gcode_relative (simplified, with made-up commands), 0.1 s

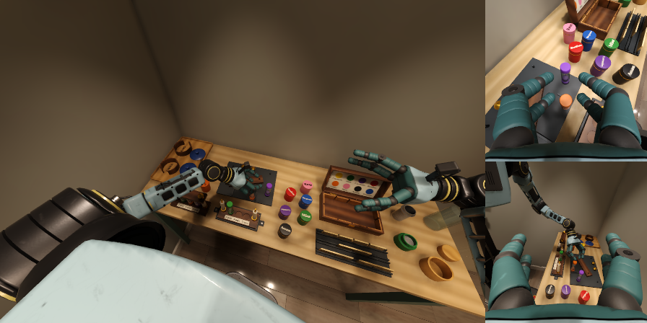R 446 -113 410, -26 96 -12, 95 28 15, 112, tips 19 -66 131, 19 66 131, -19 66 131, -19 -66 131. L 475 165 144, 49 -59 -64, -77 -64 0, 35, tips 19 25 131, 19 -26 131, -19 -25 131, -19 25 131. Base. Camera 121 36 748, 56 30 -78, 47 -88 0

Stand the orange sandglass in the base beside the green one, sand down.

T2 G91 G1 X-0.5 Y-0.2 Z-7.2 A0.0 B0.0 C0.0 S34.5
